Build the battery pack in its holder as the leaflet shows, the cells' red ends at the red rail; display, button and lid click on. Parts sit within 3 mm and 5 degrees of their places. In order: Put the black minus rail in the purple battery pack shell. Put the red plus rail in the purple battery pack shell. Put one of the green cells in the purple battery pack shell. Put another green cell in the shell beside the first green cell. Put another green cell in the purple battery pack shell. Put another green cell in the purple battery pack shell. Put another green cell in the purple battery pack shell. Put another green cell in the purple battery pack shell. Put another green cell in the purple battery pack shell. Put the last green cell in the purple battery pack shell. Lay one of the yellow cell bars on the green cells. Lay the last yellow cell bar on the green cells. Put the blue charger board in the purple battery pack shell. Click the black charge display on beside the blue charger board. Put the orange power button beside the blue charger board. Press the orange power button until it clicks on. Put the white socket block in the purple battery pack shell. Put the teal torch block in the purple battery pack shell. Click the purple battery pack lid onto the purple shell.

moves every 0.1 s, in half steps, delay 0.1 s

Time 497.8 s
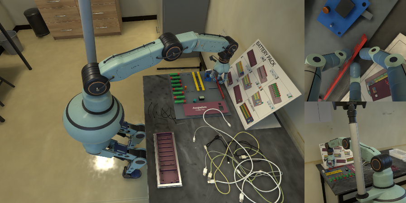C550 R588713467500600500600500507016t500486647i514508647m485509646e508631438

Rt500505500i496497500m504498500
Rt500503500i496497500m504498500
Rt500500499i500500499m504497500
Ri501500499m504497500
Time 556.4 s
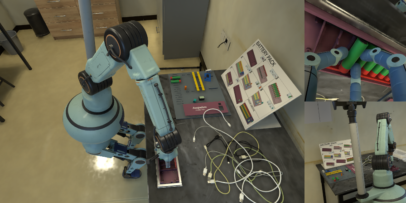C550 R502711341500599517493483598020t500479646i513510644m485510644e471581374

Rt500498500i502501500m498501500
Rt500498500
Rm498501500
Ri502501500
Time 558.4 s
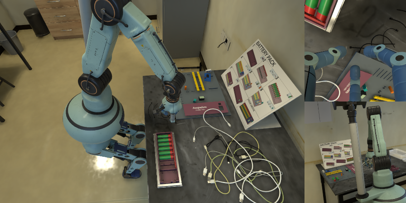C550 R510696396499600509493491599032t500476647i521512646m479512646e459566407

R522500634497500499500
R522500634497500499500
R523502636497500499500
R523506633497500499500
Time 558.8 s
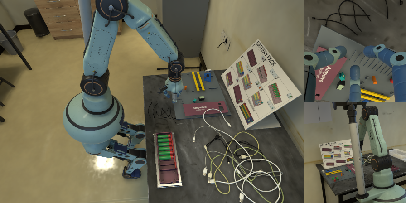C550 R514696421499600506493494600032t500476647i521512646m479512646e460566412

R524514638497500499500
R523530636497500499500
R521546630497500499500
R519560617499500498500
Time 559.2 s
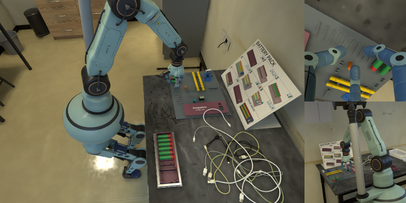C550 R519699449500600502493498600032t500476647i521512646m479512646e467571423

R515556588499500498500
R510542558
R507526532
R503512512
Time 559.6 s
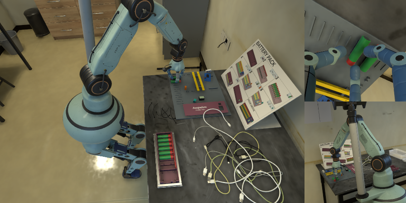C550 R522709469500600499493501600032t500476647i521512646m479512646e477581435

hold
R500500500
hold
R500506500
R500520500
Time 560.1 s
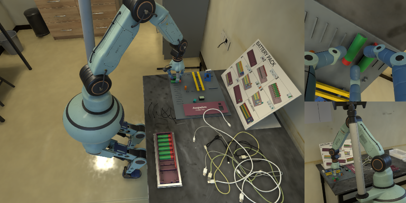C550 R522711471500600500493500600032t500476647i521512646m479512646e478582436

R500528500500498500500
R500522500
R500514500
hold
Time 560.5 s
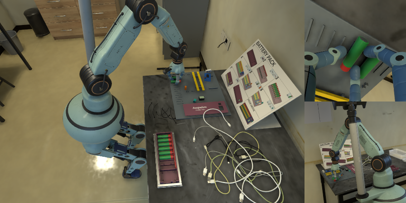C550 R522715471500600500492500600032t500476647i521512646m479512646e480584438

hold
Rt500505500i497499501m499501501
Ri496498500
R499504503t500505500i496498500
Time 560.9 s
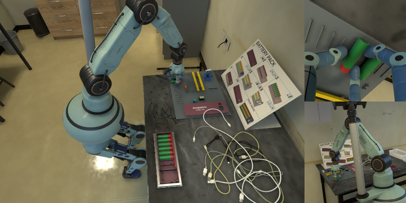C550 R522716471500600500492500600030t500478647i520511647m479511646e480584438

Rt500501499i497498498m503499499
Rt500504497i494496496m508497497
Ri494497497
Rt500506498m506498498
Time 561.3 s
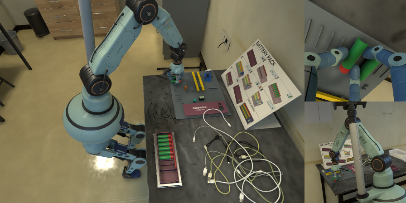C550 R522716471500600500492500600025t500479646i517510645m481510645e480584438

hold
Ri498497499
Rt500505498
R500500500
R500490500
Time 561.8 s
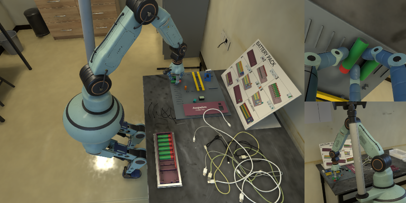C550 R522716471500600500492500600024t500480646i516510645m482510645e480584438

R500474500t500506498i499496500m504497499
R497450492t500505498i496496498m503497498
R496430479
R494432451502500499500
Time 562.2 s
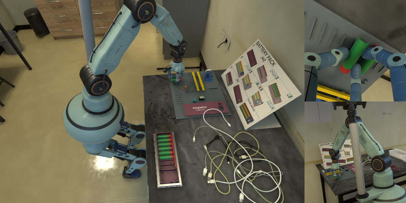C550 R522710470500600500492500600023t500480646i516510646m484511645e477581436

R488450424
R484470396503500498500
R482488378504500499500
R481498369504500499500m501497500
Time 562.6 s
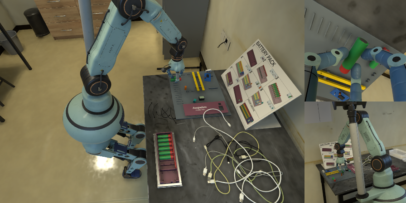C550 R520699455502600502492498600022t500480646i515510645m485510644e468572425

R481500369503500498500
R481500369503500498500
R479500367503500498500
R481500369503500498500
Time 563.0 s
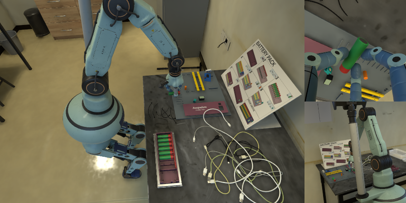C550 R515699423503600507492493599022t500480646i515510645m485510645e461567412

R479500367503500498500
R479502367503500498500
R481502369502500499500
R482502368502500499500i498496499m501496499
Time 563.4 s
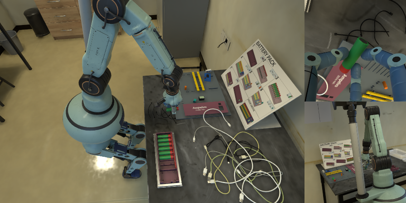C550 R511699398505599511492489599022t500480646i515510645m485510645e459566406

R481500366503500498500
R480500365503500498500i497497499m503497499
R481502366502500499500
R481504366502500499500
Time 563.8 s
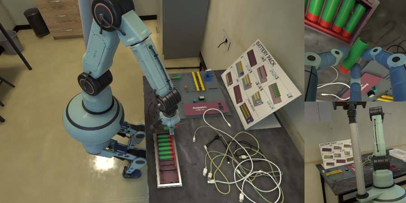C550 R507698370507599515491486599022t500480646i515510645m484510645e462568395

R482508371503500498500
R485520395
R488530417502500499500
R493530449
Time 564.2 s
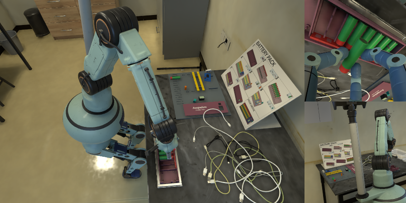C550 R504701343509598517491483598021t500480646i514510645m485510645e465574380

R496524476
R499512491
R501504497
Ri499496498m501497498
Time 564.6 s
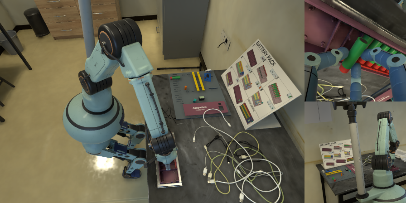C550 R503705336509598518491483598021t500480646i514510645m485510645e467578373

hold
R500500500
R500508500i498497499
R500516500
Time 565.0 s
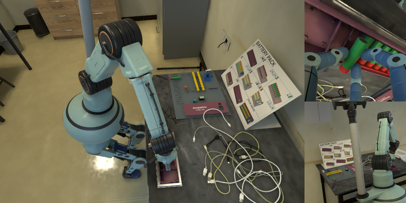C550 R503706336509598518491483598021t500480646i514510644m485510644e467578373

R497516499
R494508499
R497508499499500510500
R503512501499500520500
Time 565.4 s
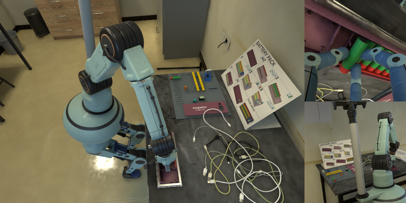C550 R502708336509598518491483598021t500480646i514510645m485510644e468580372

R506510501499500517500
hold
hold
Rt500504498m502498499
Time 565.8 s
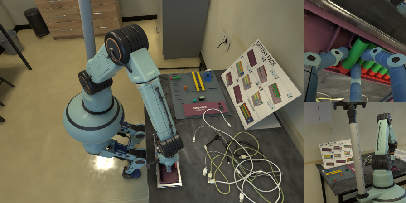C550 R502710336499598517493483598021t500480646i514510645m485510644e471582371

R500500500t500502500i499499500m501499500
Rt500499500i501500500m499500500
Rt500498500i502501500m498501500
Rm498501500
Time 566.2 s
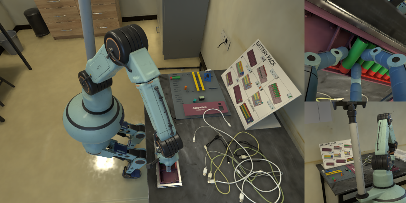C550 R502710336499598517493483598022t500478647i514510645m485510645e471582371

hold
Rt500499500i503501501m498500501
R500498500i504501501m497500501
R500494500t500499500i504501501m497501501
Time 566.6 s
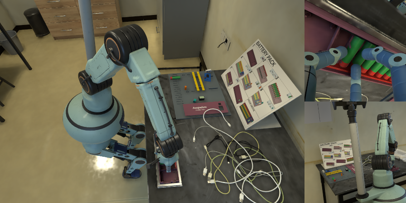C550 R502710336499598517493483598027t500477646i517511645m483511645e471582371

R500484500i503501501m497501501
R501472502m498501501
R503454515498500501500
R503440534i501500500
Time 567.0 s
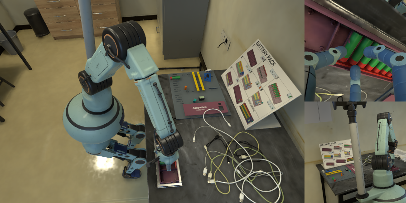C550 R502706337499599517493483598031t500476646i520512646m480512646e470580373

R507448565497500499500
R513466592497500499500
R517484613498500501500
R518494625497500499500
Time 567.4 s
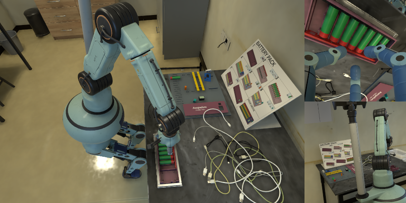C550 R504696353499599514493486599032t500476646i521512646m479512646e465572385

R518498629497500499500
R518500632497500499500
R518500632497500499500
R519500634497500499500
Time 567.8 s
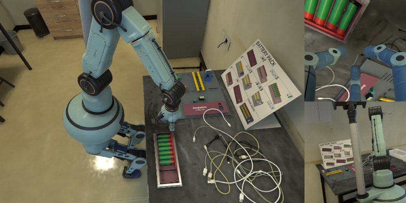C550 R508696381499599511493489599032t500476646i521512646m479512646e461567399

R518500632497500499500
R519502634497500499500
R519500634497500499500
R519500634497500499500
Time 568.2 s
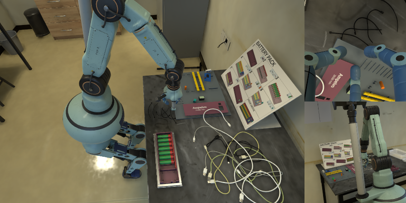C550 R512696409499600507493493599032t500476646i521512646m479512646e458565408

R519500631
R521502633499500498500
R521504633497500499500
R520508635497500499500
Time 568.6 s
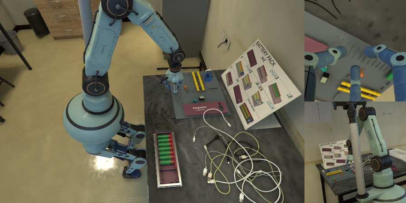C550 R516696437500600504493496600032t500476646i521512646m479512646e461567416

R519522634497500499500
R519538631
R517554620498500501500
R516560600497500499500
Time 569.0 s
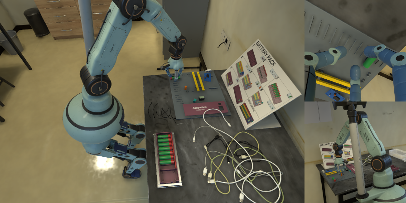C550 R519701466500600501493499600032t500476646i521512646m479512646e470574429

R511552572
R508534545
R503516519
hold
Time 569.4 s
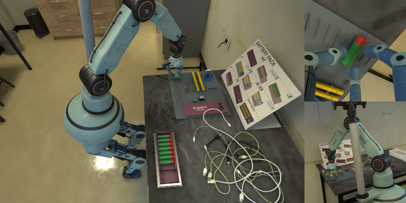C550 R521710479500600499493501600032t500476646i521512646m479512646e477583440

R502502499
hold
hold
R500500500
R500506500
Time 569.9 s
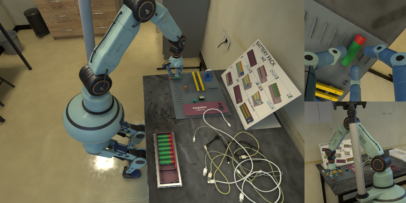C550 R521711479500600500493500600032t500476646i521512646m479512646e478584441

R500520500
R500526500
R500522500500498500500
R500514500
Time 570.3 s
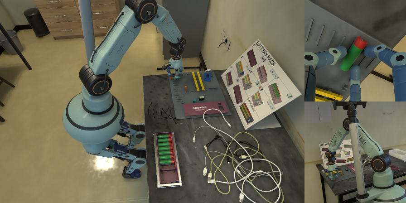C550 R521715479500600500493500600032t500476646i521512646m479512646e479585442

R500506500
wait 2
Rt500504500i497498500m503498500
hold
R500502500t500505500i496498500m504498500
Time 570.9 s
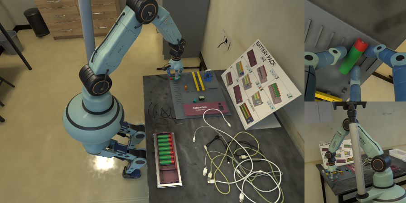C550 R521716479500600500492500600031t500477646i521512646m480512646e480586442

Rt500501500i499499500m501499500
Rt500504498i496497498m504497498
Rt500505498i494496497m506496497
Rt500506497i494496497m506496497
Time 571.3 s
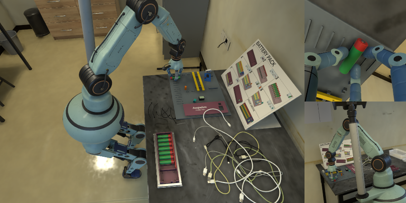C550 R521716479500600500492500600025t500479646i518511646m483511646e480586442

Rt500506498i496496498
Ri498496499m502497499
R500500500m501496499
R500494500i499496499
R500482500
